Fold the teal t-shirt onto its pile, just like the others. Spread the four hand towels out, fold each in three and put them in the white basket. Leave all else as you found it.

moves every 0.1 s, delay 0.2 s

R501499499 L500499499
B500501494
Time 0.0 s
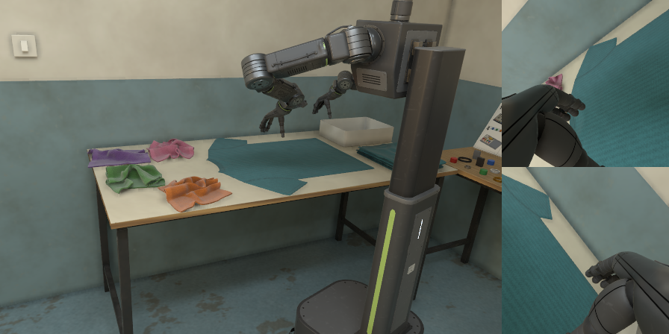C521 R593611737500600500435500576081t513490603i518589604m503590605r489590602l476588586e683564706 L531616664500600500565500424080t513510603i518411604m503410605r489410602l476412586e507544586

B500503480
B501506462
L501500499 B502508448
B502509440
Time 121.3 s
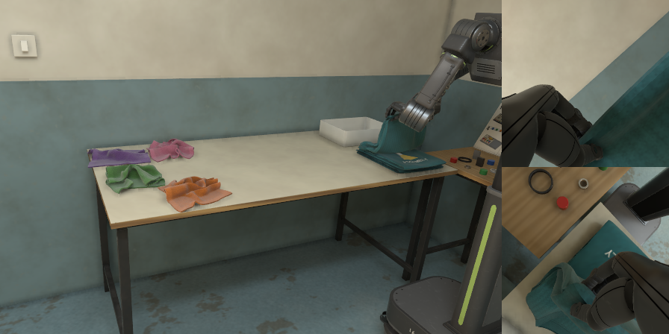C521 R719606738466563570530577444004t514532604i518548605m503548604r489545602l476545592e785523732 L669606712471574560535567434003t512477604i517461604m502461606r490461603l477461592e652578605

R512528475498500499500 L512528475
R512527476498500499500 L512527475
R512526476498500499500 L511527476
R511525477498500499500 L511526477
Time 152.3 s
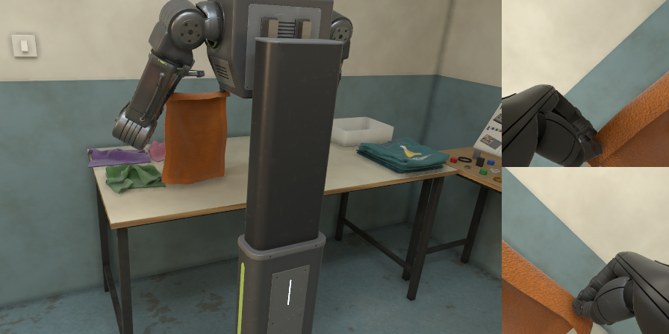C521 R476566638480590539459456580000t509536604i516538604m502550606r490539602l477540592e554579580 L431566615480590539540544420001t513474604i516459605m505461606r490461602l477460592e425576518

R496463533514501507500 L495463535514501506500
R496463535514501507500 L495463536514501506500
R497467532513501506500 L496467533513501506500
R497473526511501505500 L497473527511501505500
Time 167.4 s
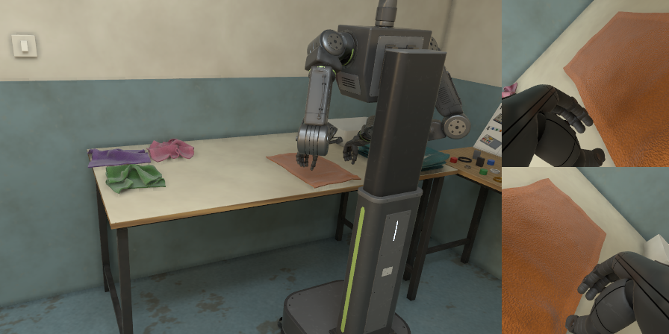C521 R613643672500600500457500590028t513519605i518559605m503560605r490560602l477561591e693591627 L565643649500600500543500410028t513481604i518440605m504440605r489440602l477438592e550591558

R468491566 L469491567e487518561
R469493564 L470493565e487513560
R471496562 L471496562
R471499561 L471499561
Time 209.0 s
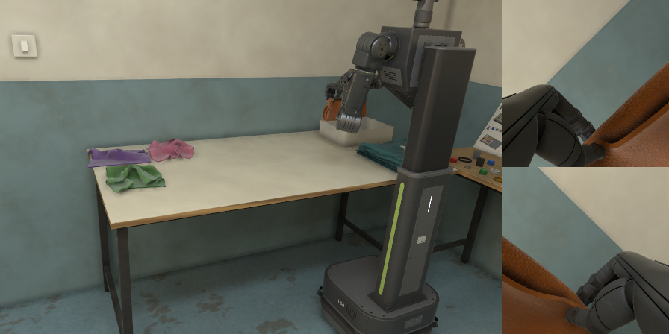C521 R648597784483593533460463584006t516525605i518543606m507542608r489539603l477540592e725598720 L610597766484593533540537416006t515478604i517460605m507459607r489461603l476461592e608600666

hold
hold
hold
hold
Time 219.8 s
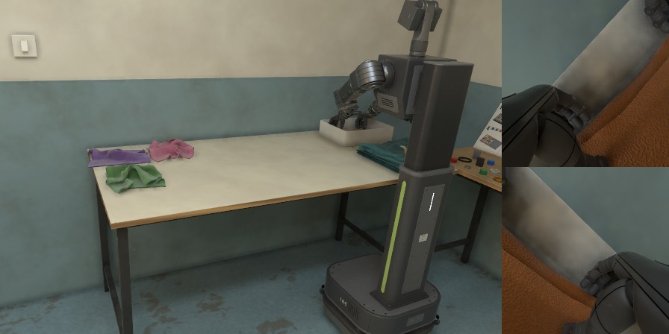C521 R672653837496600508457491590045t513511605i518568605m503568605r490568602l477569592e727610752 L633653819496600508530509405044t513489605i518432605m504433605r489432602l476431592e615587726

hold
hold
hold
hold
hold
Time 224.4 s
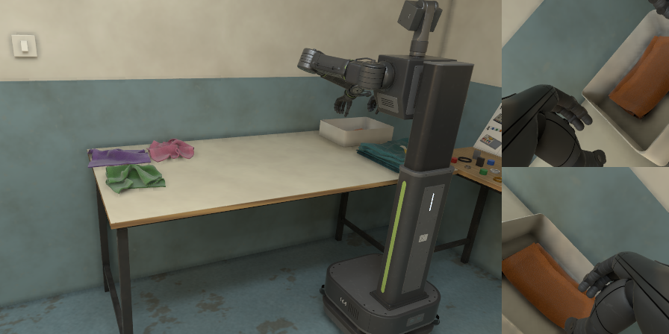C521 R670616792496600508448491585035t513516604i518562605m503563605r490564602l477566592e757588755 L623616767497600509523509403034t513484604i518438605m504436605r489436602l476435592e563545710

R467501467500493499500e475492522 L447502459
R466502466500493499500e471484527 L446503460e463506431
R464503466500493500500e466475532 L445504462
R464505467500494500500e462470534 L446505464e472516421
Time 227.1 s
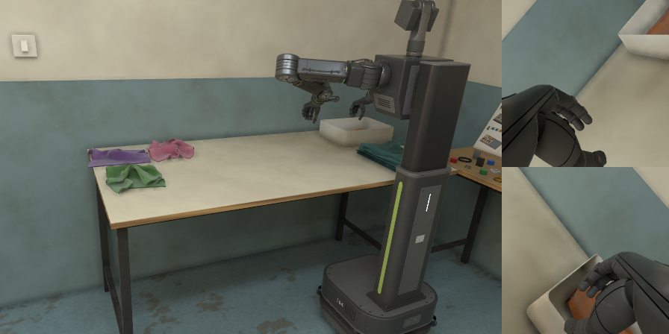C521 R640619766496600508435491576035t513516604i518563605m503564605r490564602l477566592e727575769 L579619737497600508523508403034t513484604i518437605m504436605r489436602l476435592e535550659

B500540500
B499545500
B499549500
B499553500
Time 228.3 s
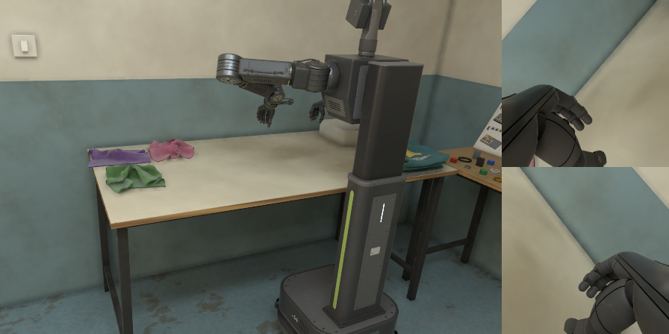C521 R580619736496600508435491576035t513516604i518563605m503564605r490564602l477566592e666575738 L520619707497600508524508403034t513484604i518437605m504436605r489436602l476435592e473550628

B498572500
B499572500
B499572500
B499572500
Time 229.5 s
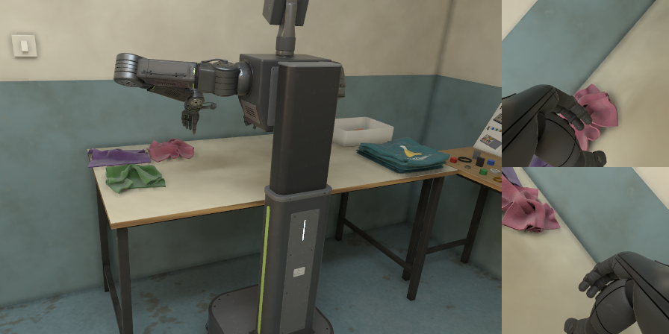C521 R501619696496600508435491576035t513516604i518563605m503564605r490564602l477566592e587575699 L440619667497600508524508403034t513484604i518437605m504436605r489436602l476435592e395550589

B499549500
B499545500
B499541500
B500536500
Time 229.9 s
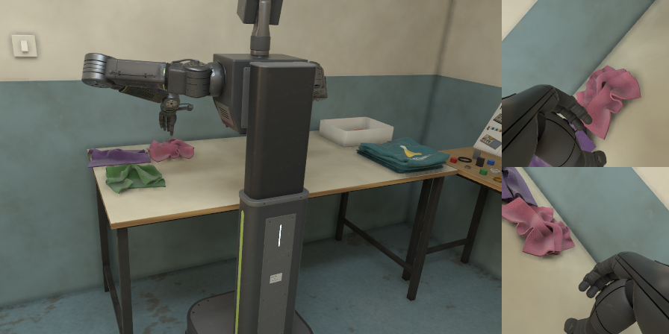C521 R481619686496600508435491576035t513516604i518563605m503564605r490564602l477566592e569575690 L421619657497600508524508403034t513484604i518437605m504436605r489436602l476435592e376550579

B500531500
B499526500
B499521500
B500516500
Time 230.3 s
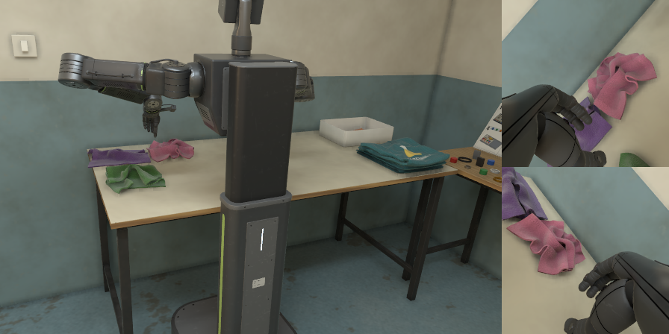C521 R468619679496600508435491576035t513516604i518563605m503564605r490564602l477566592e556575684 L407619650497600508524508403034t513484604i518437605m504436605r489436602l476435592e364550573

B500511500
hold
hold
hold
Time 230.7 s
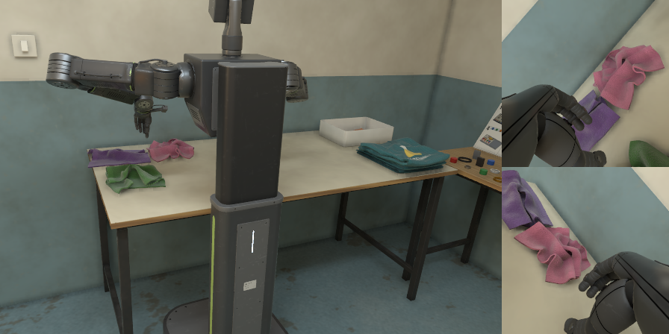C521 R463619677496600508435491576035t513516604i518563605m503564605r490564602l477566592e552575681 L402619647497600508524508403034t513484604i518437605m504436605r489436602l476435592e359550571

hold
hold
hold
R496501504500498500500e499493503 L500501505500505500500
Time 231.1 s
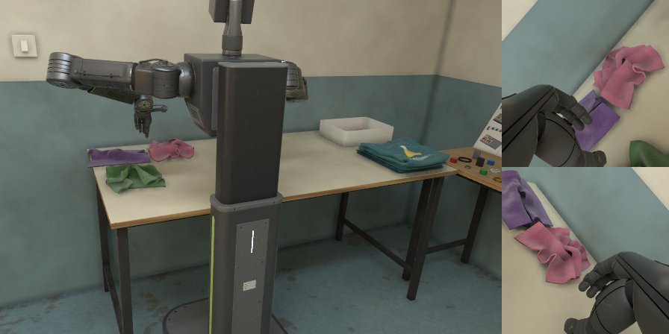C521 R463619677496600508435491576035t513516604i518563605m503564605r490564602l477566592e552575681 L403619648497600508524508403034t513484604i518437605m504436605r489436602l476435592e360550571

R493503509499495500500e497486505 L500503512499510500500
R488506515499491500500 L501506521499516500500e500501509
R485509519498489500500 L501509527499521499500e501502513
R482512521498488500500 L501512530499523499500
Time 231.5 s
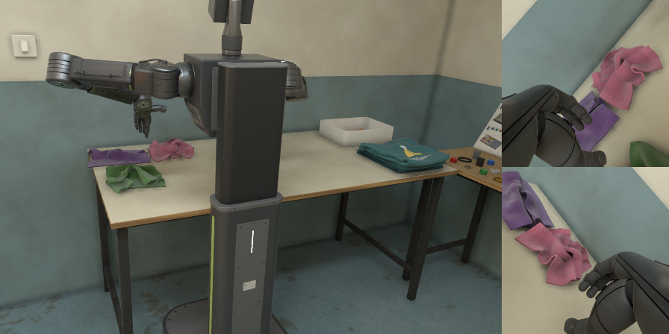C521 R462620678496600508433492574035t513516604i518563605m503564605r490564602l477566592e551572683 L402620650497600507517508402034t513484604i518437605m504436605r489436602l476435592e360549572

R481514521498487500500e493503501 L501514531499525499500
R481515521499487500500e491506501 L502516530499525500500
R481517520499487500500 L502517530500525500500e507496532
R481518519499487500500 L503518529500525500500e510497536
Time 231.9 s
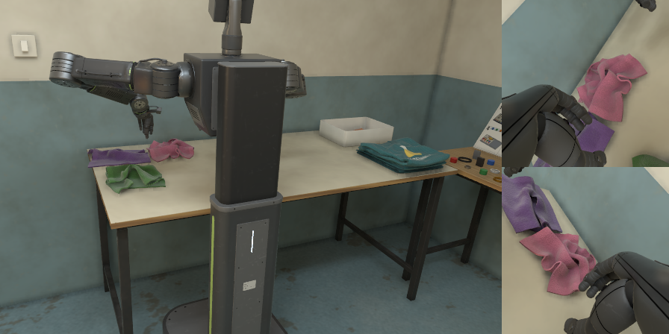C521 R455624685496600505423494564035t513516604i518563605m503564605r490564602l477566592e549572683 L402624659500600506492505400034t513484604i518437605m504436605r489436602l476435592e361549580

R481519518499487500500 L504519528500524499500e513495540
R482520517500487501500 L504519527500523499500e517489544
R482519516500487501500 L503518526501522500500e517495540
R483521514500487501500 L504520527501522501500e512519529
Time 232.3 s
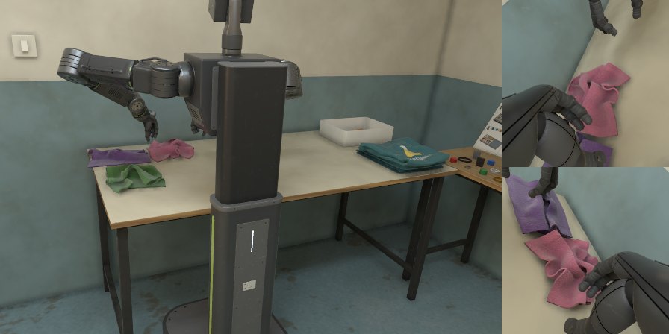C521 R449630691496600503415495552035t513516604i518563605m503564605r490564602l477566592e544573684 L403630669502600504464504407034t513484604i518437605m504436605r489436602l476435592e364547592

R482523514500487500500 L505522527501522501500e509545518
R481527513500487500500 L507526526501523500500e510559514
R480529513501487500500 L507529524501524499500e515560515
R483528511501489501500 L508528520501522498500e519551518
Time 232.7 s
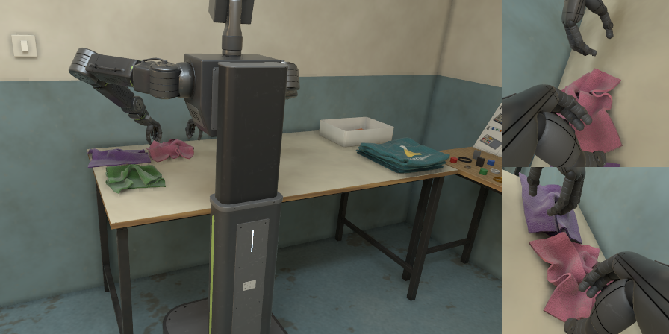C521 R443637696496600502408495539035t513516604i518563605m503564605r490564602l477566592e537573685 L404637678502600503443504418034t513484604i518437605m504436605r489436602l476435592e368556600

R486523509501491501500 L507524516501518499500
R492515506500494501500 L506516510501512499500
hold
R499502500
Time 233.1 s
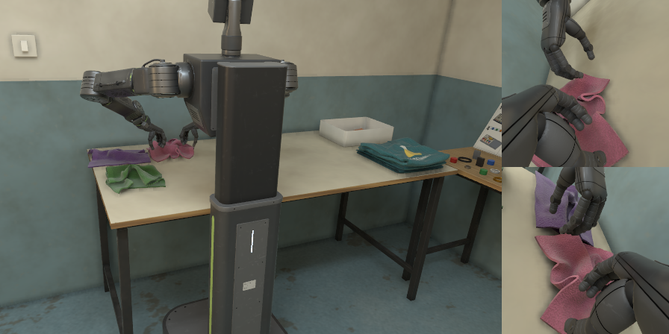C521 R437646700495600501404495527035t513516604i518563605m503564605r490564602l477566592e530575684 L406646685504600503425505434034t513484604i518437605m504436605r489436602l476435592e373570606

hold
hold
hold
hold
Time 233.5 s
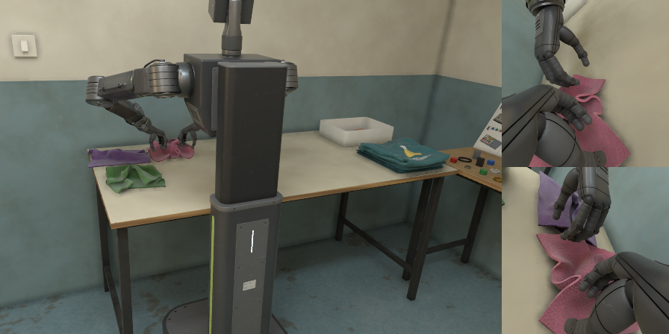C521 R436648700495600501403495525035t513516604i518563605m503564605r490564602l477566592e529575684 L406648686505600503423506436034t513484604i518437605m504436605r489437602l476435592e374571606

hold
R502500499 L501499499
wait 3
R502506499 L499505499
R503512499 L498512499
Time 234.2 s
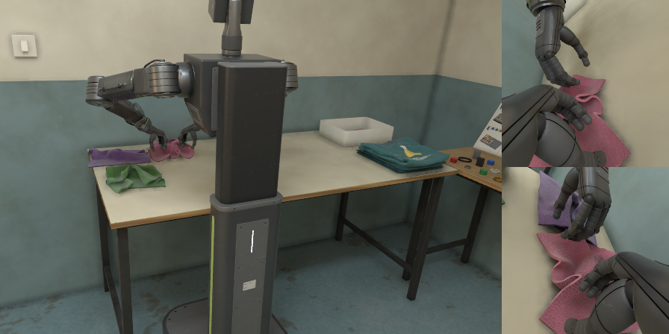C521 R436648700495600501403495525035t513516604i518563605m503564605r490564602l477566592e529576684 L406648686504600503423506436034t513484604i518437605m504436605r489437602l476435592e374571606

R504519499 L497519498
R505522499 L497523498
R504522499 L498521498
R503518498 L499518498
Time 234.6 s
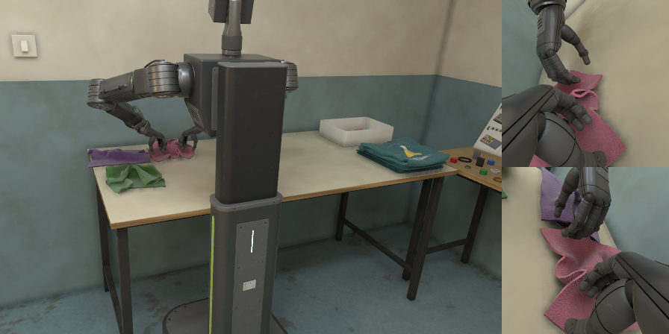C521 R437653701495600501403495525035t513516604i518563605m503564605r490564602l477566592e529578683 L405653686505600503423506436034t513484604i518437605m504436605r489437602l476435592e376575607

R502514498 L500514498
R501510498 L500510499
R501506499 L500506499
R501504499
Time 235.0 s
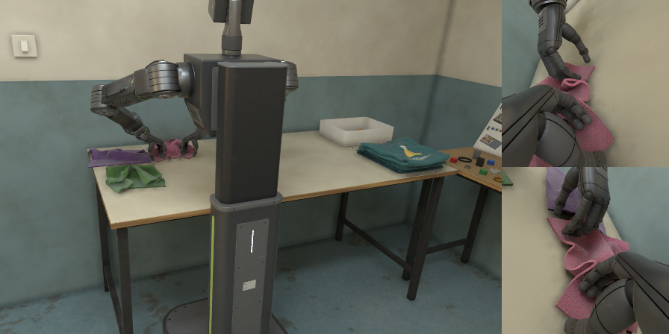C521 R438658700495600501403495525035t513516604i518563605m503564605r490564602l477566592e528581682 L405658685505600503423506436034t513484604i518437605m504436605r489437602l476435592e377579607

L501503499
Rm500499500
Lm500500501
Lt500501501
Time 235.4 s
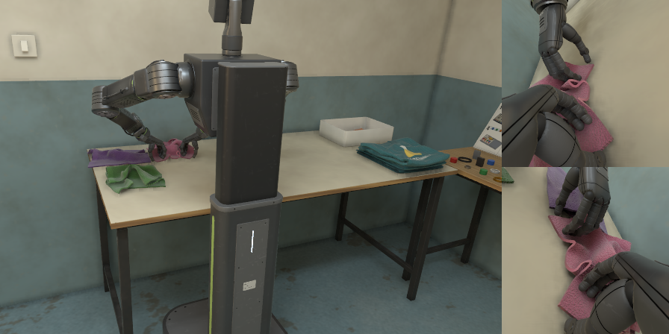C521 R438659700494600501403494525035t513515604i518563605m503563605r490564602l477566592e528582682 L405658686505600504423506436034t513484604i518437605m504437605r489437602l476435592e378580607

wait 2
Rt500504500i500495500m500495500r500495500l500495500 L500503499t500495500i500505500m500505500r500505500l500505500
Lt500494500
Rm500495500r500495500l500495500 Li500505500m500505500r500505500l501505500
Rt500504500i500495500m500496500r500495500l500495500 Lt500494499i500505500m500505500r500505500l501505500
Rt500504500i500495500m500496500r500495500l500495500 Lt500493499i500505500m500505500r500505500l500505500
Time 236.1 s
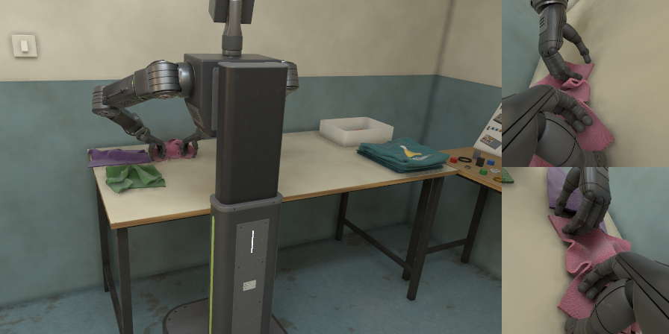C521 R438659700494600501403494525029t513518604i518560605m503559605r490559602l477561592e528582682 L405658686504600503423506436029t513483605i518441605m504441605r489441602l476439592e378580607

Ri500495500m500496500r500495500l500495500 Li500505500m500505500r500505500l500505500
R501502499t500504500i500495500m500496500r500495500l500495500 Lt500496500i500505500m500505500r500505500l500505500
Rt500504500i500495500m500496500r500495500l500495500 Lt500497500i500506500m500504500r500505500l500505500
Rt500504500i500494500m500496501r500495500l500495500 Lt500497500i500506500m500504500r500505500l500505500
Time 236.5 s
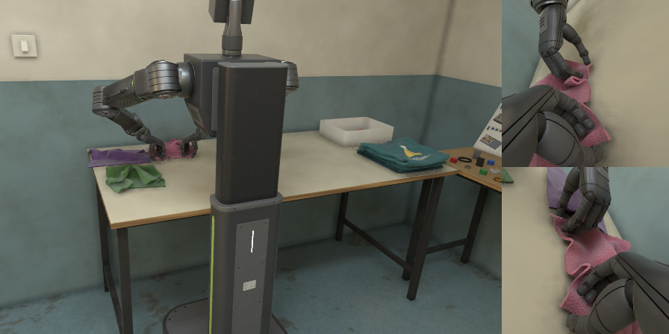C521 R438659700494600501403494525022t513521604i518555605m503555605r490553602l477555592e528582682 L405658686505600504423506436017t513476604i518446605m504446605r489447602l477445592e378580607

Rt500504500i500494500m500496501r500495500l500495500 Lt500496500i500506500m500504500r500505500l500505500
Rt500504500i500494500m500496500r500495500l500495500 Lt500496500i500506499m500504500r500505500l500505500
Rt500505500i500493500m500495500r500495500l500495500 Lt500496500i500507499m500504500r500505500l500505500
Rt500505500i500493499m500495500r500495500l500495500 Lt500496500m500504500r500506500l500506500
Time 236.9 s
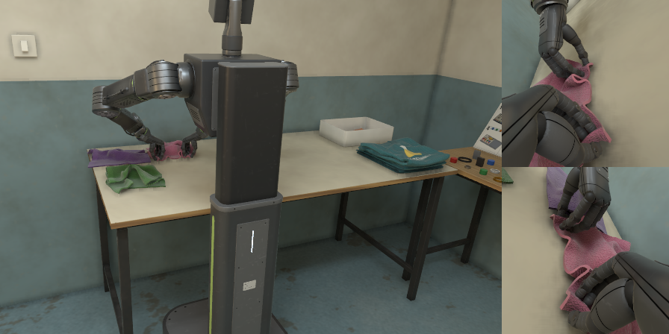C521 R438658700494600501403494525012t513525604i518550606m503550605r490547602l477549592e528582682 L405658686505600504423506436008t513473604i518452606m504451605r489453602l477451592e378580607

Rt500506500m500495500r500495500l500494500 Lt500495500i500505499m500504500r500506500l500506500
Rt500507500i500499499m500495500r500495500l500495500 Lt500493499i500500499m500504500r501505500l501505500
Rt500503500m500495500 Lt500497499m500505500
Rt500502499 Lt500496499i500502500m500501500
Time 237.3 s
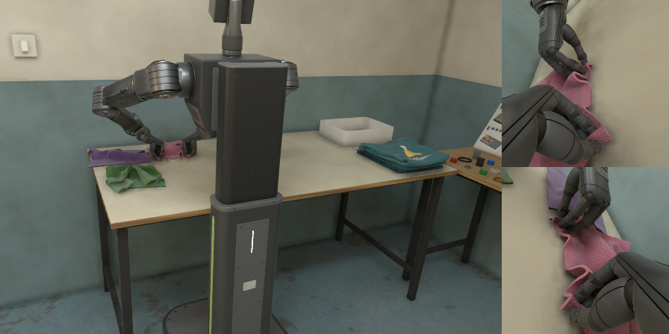C521 R438658700494600501403494525005t512528605i518544606m503545605r490541602l476543592e528582682 L405658686505600504423506436004t513472605i518455606m504454605r489459603l476458592e378580607

Rt501512496i499493498m500497498 Lt501488496i499507498m500502498r500501499
R501503499500500499500t502521493i499489497m500496498 Lt501480493i499511496m500503498
Rt503527490i499487495m501495497 Lt502475490i499513495m500505498
Lm500505498
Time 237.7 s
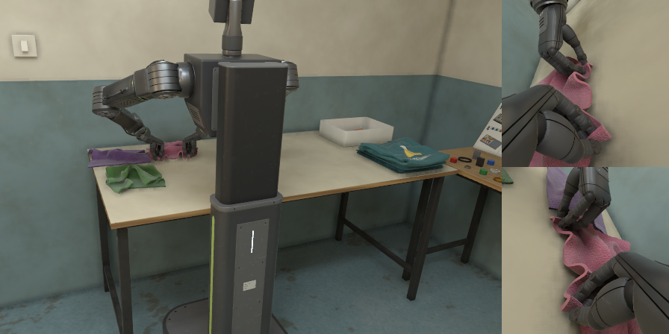C521 R438658700494600501403494525003t512528605i518544605m503543605r490539602l476540592e528582682 L405658686505600504423506436003t513471605i518456606m504455605r490461602l477460592e378580607

Rt503526489i499488495m501494497
Lt502475490r500501500
hold
Lm500506498
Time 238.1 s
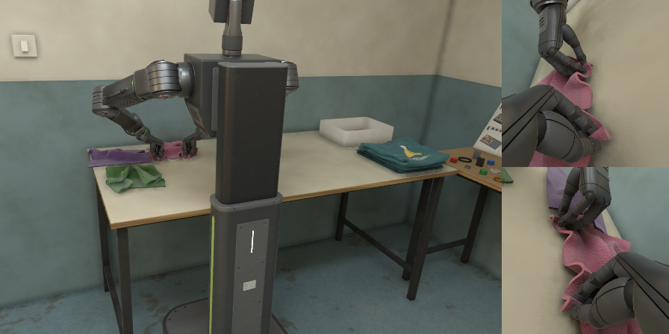C521 R438658701495600501403494525001t513530605i520543606m504544605r490539602l476540592e527581682 L405658686505600504423506436002t513470605i519456606m503455605r489461602l477460592e378580607

R501503499
R502502499 L500502498i497513494m501506497
R504495499499498500500 L501496497499499500500m501506497
R507486499498496499500 L503487497499498500500e494486500
R511474500498494499500 L505475496499496500500
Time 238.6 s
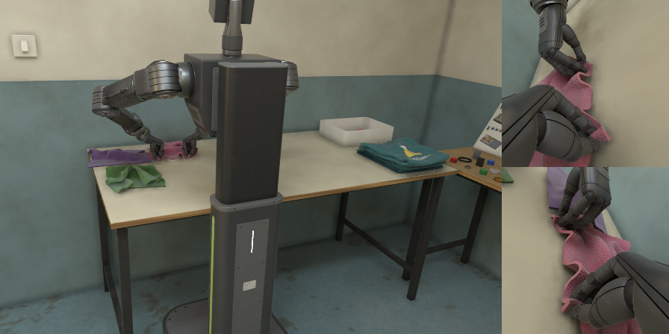C521 R438658700495600501403495525000t513531605i521543606m504544605r490539602l476540592e528581682 L405658686505600503423506436001t511470605i514456606m503456605r489461602l477460592e378580607

R513464500498493500500 L507463496499495500500
R515459499498492501500 L507458494499494500500
R515457499498491501500e518473507 L507456495499493499500
R514456499499491501500t503525490i495488495m500492497 L506457495500493499500
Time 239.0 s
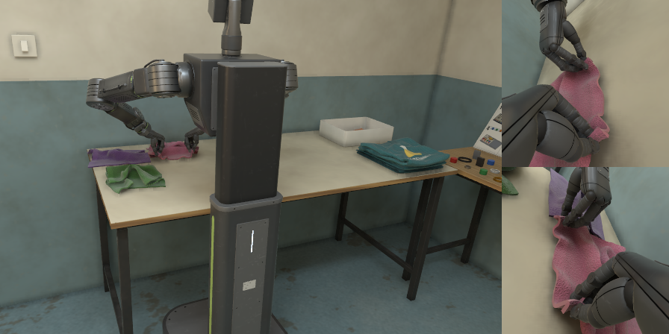C521 R442649701495600499402495518000t513531605i521543606m504544606r490539602l476540592e533574685 L407649685504600503427505432001t511470605i514456606m503456605r489461602l477460592e373571606

R514456500499491501500 L505457496500493498500
R514457500500491502500i496487495 L504457496500494498500e491468492
R513458500500491502500i498486494 L504457496500494497500e493470494
R511463500500491502500t504525489 L504463496500494498500
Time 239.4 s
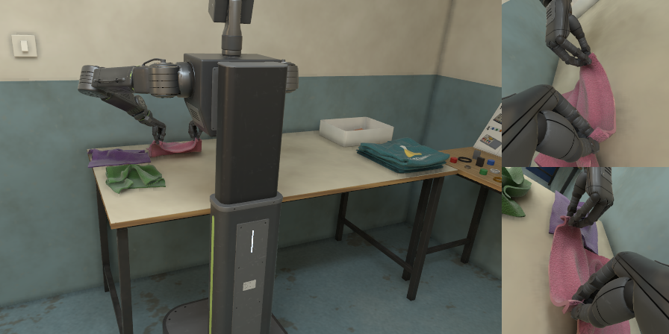C521 R446635701494600497400494508000t511531605i518544606m504544606r490539602l476540592e540566686 L408635683506600503432506427001t511470605i514456606m503456605r489461602l477460592e369560603

R508471500499493502500t503526489i497486494m500491496 L503471496500495498500
R505481500 L502482497
hold
R501497499500499500500
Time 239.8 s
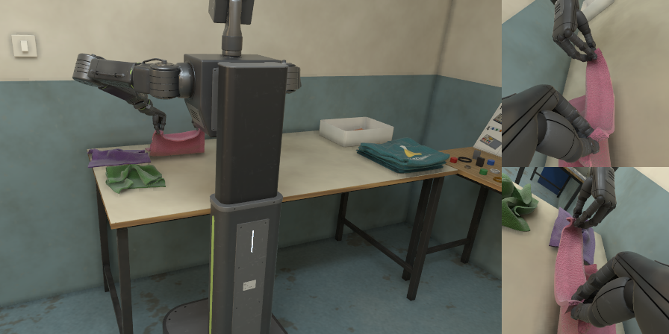C521 R449625702492600496400492500000t511531605i517544606m502543606r490539602l476540592e545563686 L409625683508600504437508423001t511470605i514456606m503456605r489461602l477460592e368552600

R501499499
hold
hold
hold
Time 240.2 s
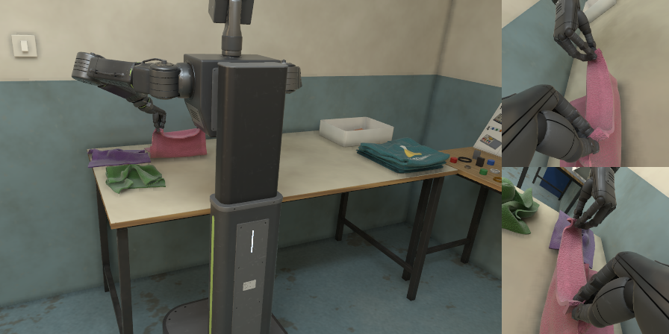C521 R449624702492600496400492499000t511531605i517544606m502543606r490539602l476540592e545563686 L409624683508600504437508423001t511470605i514456606m503456605r489461602l477460592e368552600

hold
hold
hold
hold
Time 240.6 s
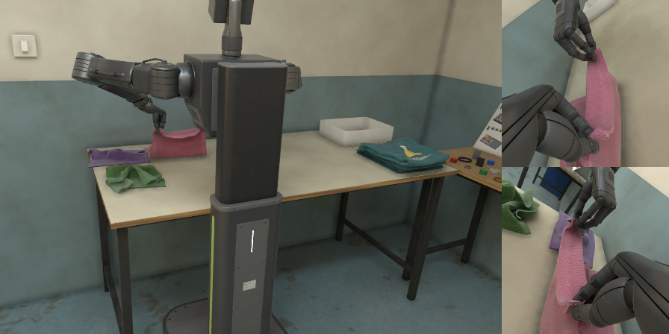C521 R449624702492600496400492499000t511531605i517544606m502543606r490539602l476540592e545563686 L409624683508600504437508423001t511470605i514456606m503456605r489461602l477460592e368552600

hold
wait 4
R500498499 L500498499
R500493499e497493501 L500493499e501496501
R500486499e497485500 L501485499e500488501
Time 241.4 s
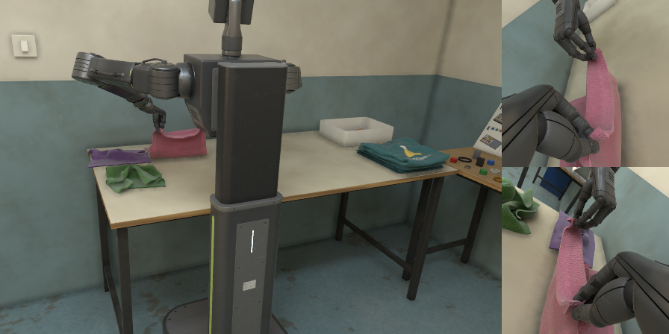C521 R449624702492600496400492499000t511531605i517544606m502543606r490539602l476540592e545563686 L409624683508600504437508423001t511470605i514456606m503456605r489461602l477460592e368552600

R501477498e498477500 L501477499e500480501
R501469498e499472500 L501469499e500473501
R501466498e499470500 L501466499e500470501
R501465499e499469500 L501465499e500469500
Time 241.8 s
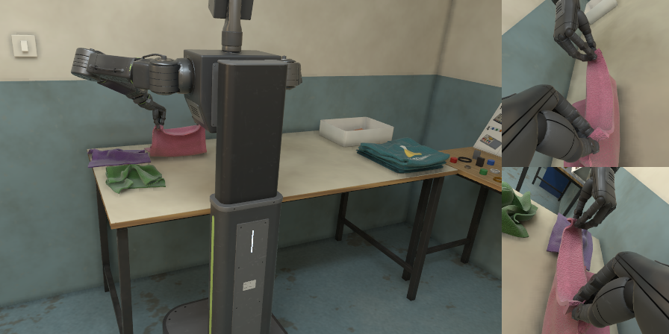C521 R449618702492600496400492499000t511531605i517544606m502543606r490539602l476540592e545557686 L409618683508600504437508423001t511470605i514456606m503456605r489461602l477460592e368546600

R501467499e498470500 L501467499e500470501
R500469499e498470500 L500468499e500471501
R500469499e498471500 L500469499e501471501
R500469499e498471500 L500469498e501471501
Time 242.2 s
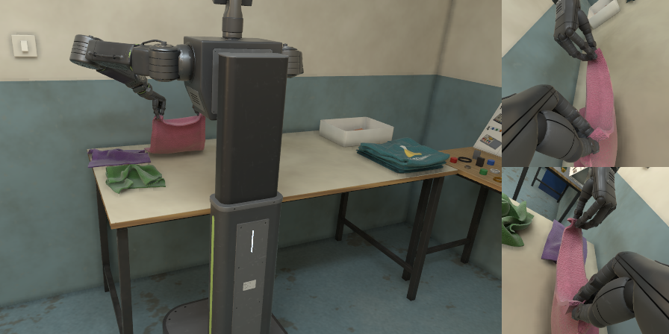C521 R449607702492600496400492499000t511531605i517544606m502543606r490539602l476540592e545546686 L409607683508600504437508423001t511470605i514456606m503456605r489461602l477460592e367536600

R501471499e498472500 L501472498e501472502
R501477499e497475500 L501477499e501475503
R501486499 L501486499
hold
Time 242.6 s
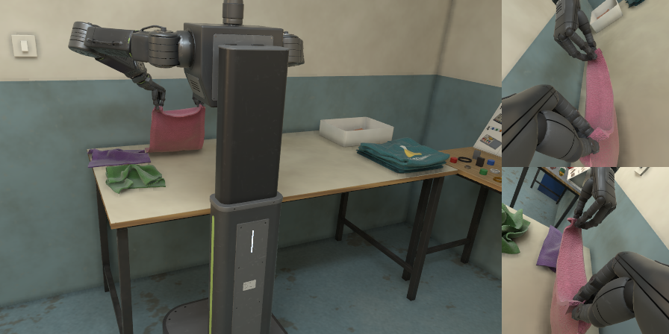C521 R449598702492600496400492499000t511531605i517544606m502543606r490539602l476540592e545537686 L409598683508600504437508423001t511470605i514456606m503456605r489461602l477460592e367526600

hold
R500498499
hold
hold
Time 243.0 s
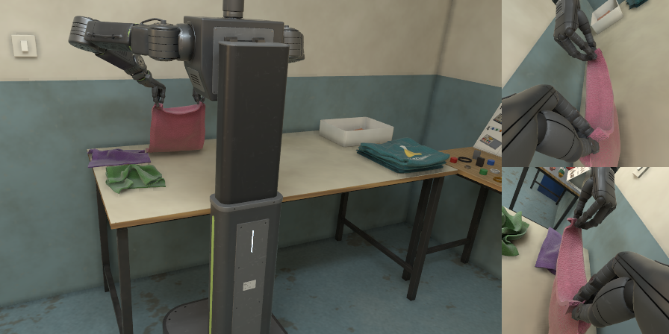C521 R449596702492600496400492499000t511531605i517544606m502543606r490539602l476540592e545535686 L409596683508600504437508423001t511470605i514456606m503456605r489461602l477460592e368524600

hold
hold
hold
hold
hold
